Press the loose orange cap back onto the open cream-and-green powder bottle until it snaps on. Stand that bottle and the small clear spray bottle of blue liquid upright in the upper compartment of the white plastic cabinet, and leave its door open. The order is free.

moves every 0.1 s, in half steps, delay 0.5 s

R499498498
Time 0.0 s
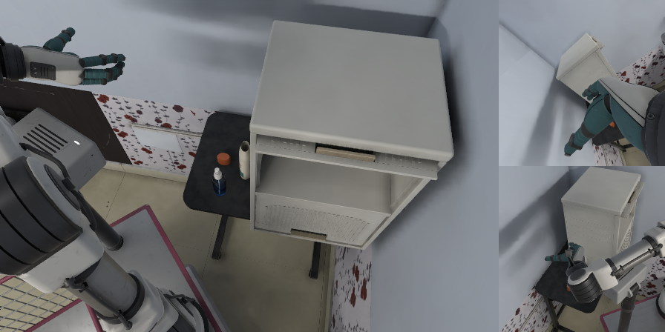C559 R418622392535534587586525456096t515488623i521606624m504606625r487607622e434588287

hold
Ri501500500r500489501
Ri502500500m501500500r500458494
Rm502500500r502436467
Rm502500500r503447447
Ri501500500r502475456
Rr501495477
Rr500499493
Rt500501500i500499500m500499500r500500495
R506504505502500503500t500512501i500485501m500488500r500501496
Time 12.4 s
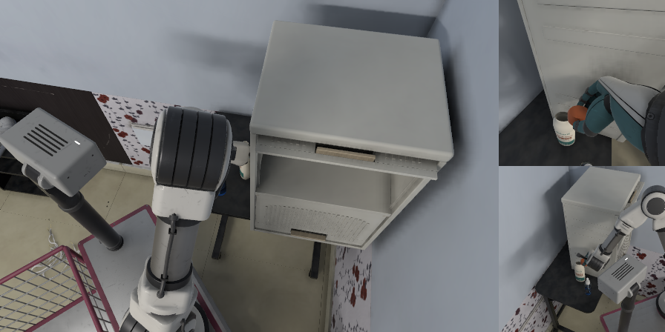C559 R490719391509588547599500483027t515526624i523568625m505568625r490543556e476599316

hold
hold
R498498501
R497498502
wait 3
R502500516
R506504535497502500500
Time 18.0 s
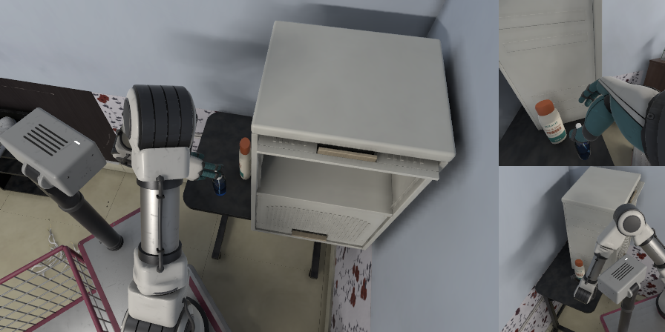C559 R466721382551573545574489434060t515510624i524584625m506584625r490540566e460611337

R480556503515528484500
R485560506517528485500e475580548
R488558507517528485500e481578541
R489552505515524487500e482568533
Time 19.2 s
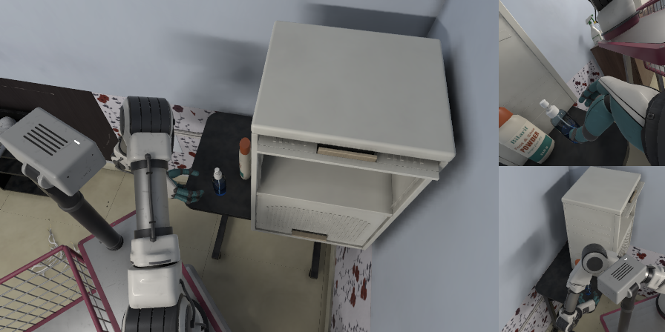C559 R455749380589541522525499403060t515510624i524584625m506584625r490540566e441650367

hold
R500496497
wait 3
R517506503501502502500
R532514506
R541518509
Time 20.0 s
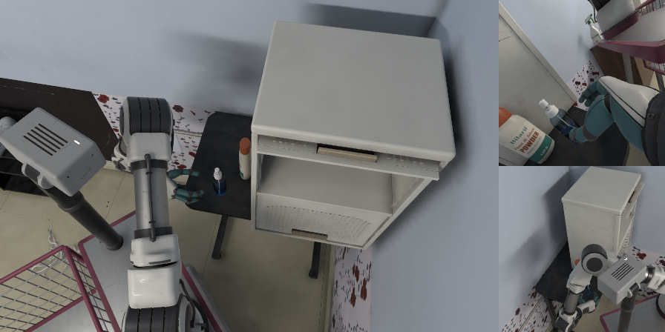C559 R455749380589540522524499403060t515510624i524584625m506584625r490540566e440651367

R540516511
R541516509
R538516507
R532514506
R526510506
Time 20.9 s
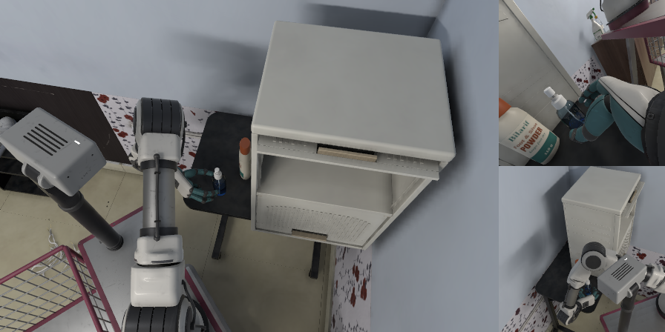C559 R467755383589541521523500403060t515510624i524584625m506584625r490540566e447654368

Rt500505500i500495500m500495500
hold
Rt500505500i500495500
Rt500504500i500495500m500495500
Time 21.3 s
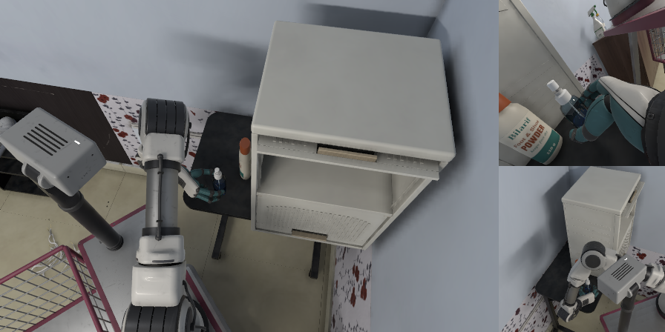C559 R470757384589541521523500403060t515510624i524584625m506584625r490540566e449655369

Rt500504500i500495500
Rt500504500i500495500m500495500
Rt500504500i500495500m500495500
Rt500504500i500495500
Rt500499500i500501500m501495500
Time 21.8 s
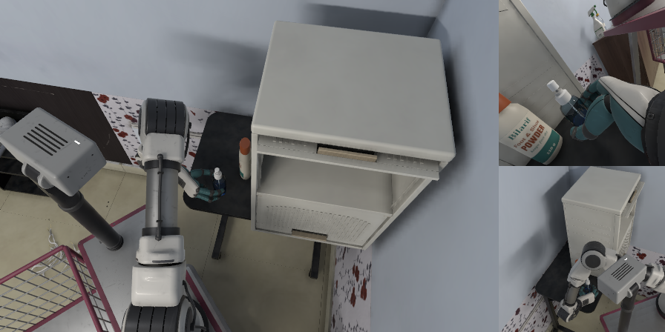C559 R470757384589541521523500403050t515514624i524579625m506580625r490540566e449655369

Rt500506499i500497499m500498499
Rt501517497i499492498m500494498r500500498
Rt502528493i499487497m499490496r500500497
R499486496t502529492i498486497m500488496
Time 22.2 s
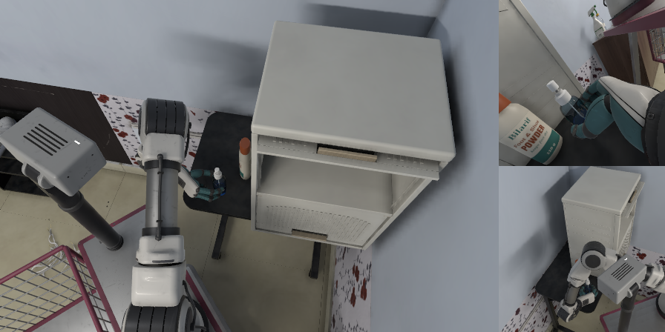C559 R470757384589541521523500403041t515518624i524574626m506574625r490540566e449655369

R501466492t502529492i498485497m500486496r500500497
R501440482r500500497
R505420466
R507408452500502500500t503528492r500501497e521416457
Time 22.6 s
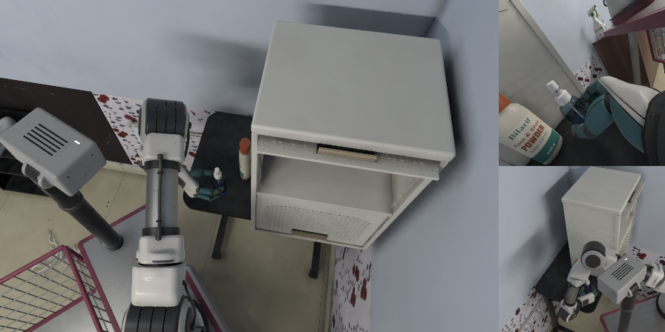C559 R470757384589541521523500403039t515519624i524573625m506573625r490540565e449655369

R509404444
R508406440500504500500
R511408437r500501497
R514406438
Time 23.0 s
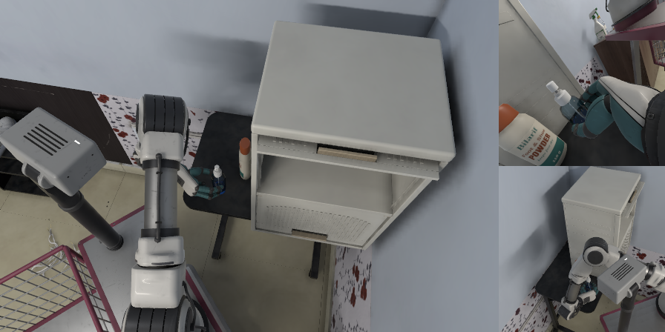C559 R470748381589541522524500403038t515520624i523572625m506572625r490540561e449649367

R515408439500504500500
R518406440
R520408443499504498500
R526408444499506498500
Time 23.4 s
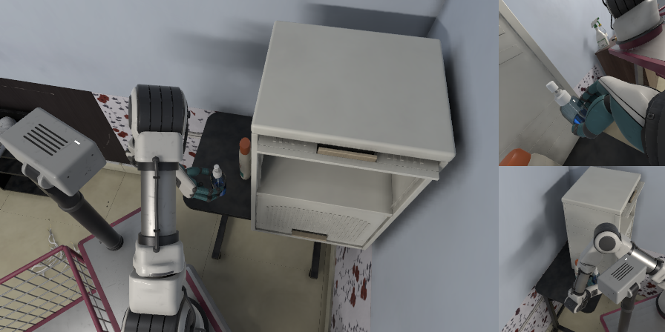C559 R472731372589541521523500403038t515520624i523572625m506572625r490541559e453631356

R529408444
R533408444
R537412446500498497500
R544412445500496497500t504528492r500501500
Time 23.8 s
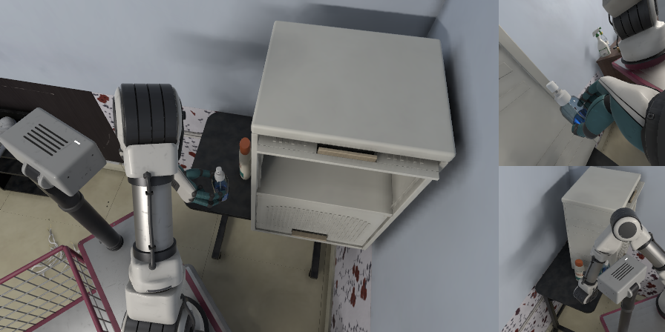C559 R476710357589542519521500402038t515520624i523572625m506572625r490542556e455612340

R548416447500494500500
R555420447500492500500
R563424451500488497500
R571428455500488497500
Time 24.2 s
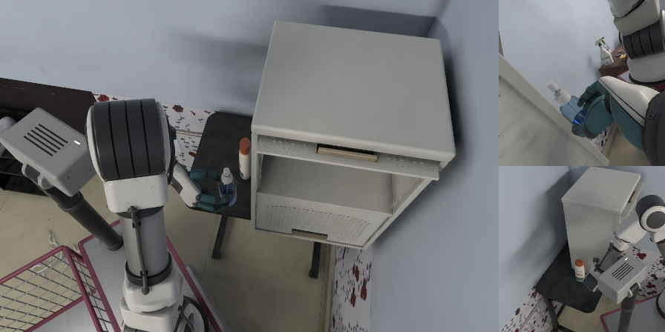C559 R483691346589542517519500402038t515520624i523572625m506572625r490542556e456597318

R578434458500488500500
R583442461500488500500
R586448465500488497500
R591454468500488497500
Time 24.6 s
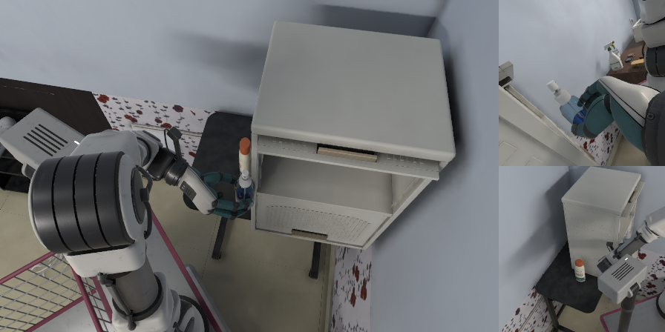C559 R495674335588542522524500403038t516520624i523572625m506572625r490543556e453587290

R596460469500486500500
R600470471500486500500
R601482476500486497500
R603498479500484497500
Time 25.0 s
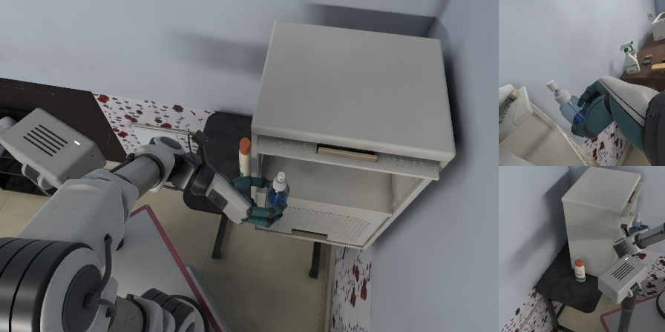C559 R512661326586542530533500405038t516520624i523572625m506572625r490543556e445585265

R601516486500482500500
R594530493500480500500
R586542502502478499500
R574548510502476499500
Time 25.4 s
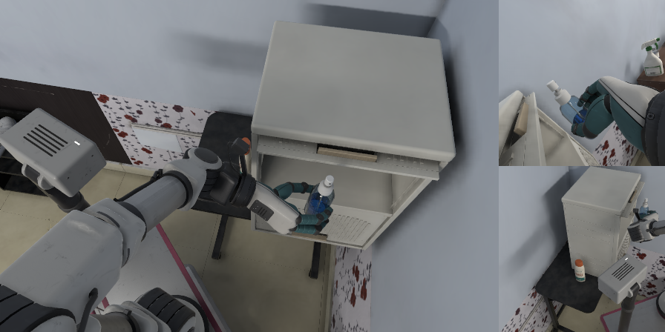C559 R533654320583542538541500409038t516520624i523572625m506572625r490543556e440587254

R562550517500476500500
R547544517500478500500
R529532516500484500500
R515518511500490500500
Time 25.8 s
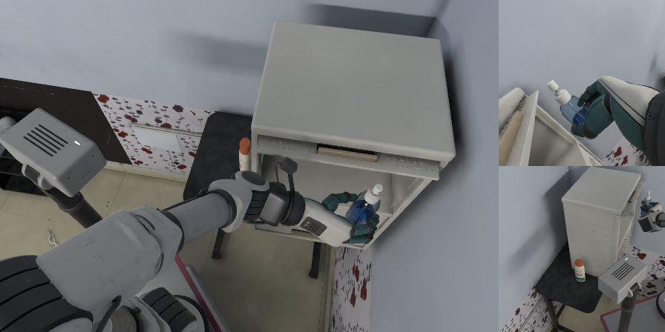C559 R554658318577541549553500415038t516520624i523572625m506572625r490543556e443586258

hold
hold
hold
hold
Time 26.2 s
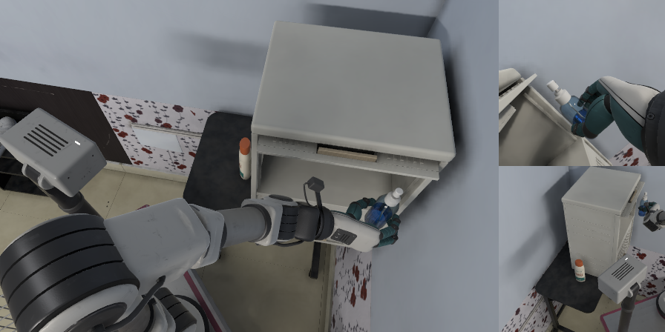C559 R566668321568541560566500425038t516520624i523572625m506572625r490543556e453585269

hold
R495496504
hold
hold
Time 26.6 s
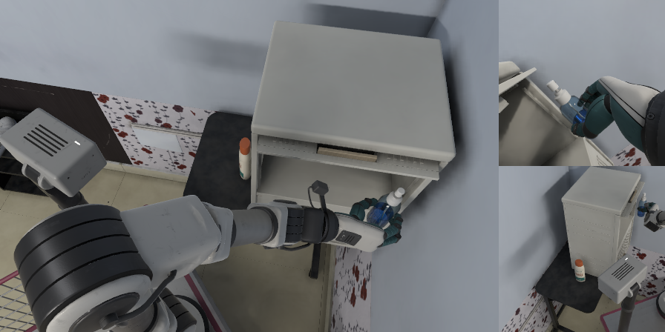C559 R567670322566541562569500427038t516520624i523572625m506572625r490543556e456585271

hold
R502508513500492500500
R504518526500484500500
R506522538502476499500
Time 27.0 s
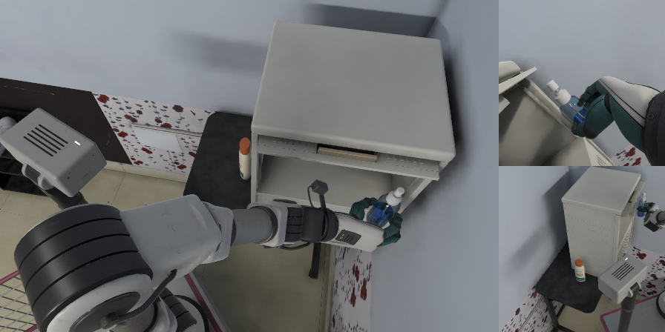C559 R567670322566541562569500427038t516520624i523572625m506572625r490543556e456585271

R501520546502470499500
R494520549500466500500
R487520547500464500500
R482514543500464500500
